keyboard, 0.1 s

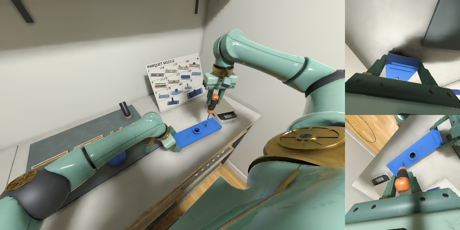R 178 306 400, 1 100 -1, -100 1 -9, 31. L 7 493 312, 38 90 20, -47 0 88, 79. Base. Head -37 44. Camera 521, 0 70 72, 100 0 0

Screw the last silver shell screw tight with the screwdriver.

R> q11 x9 L> x10
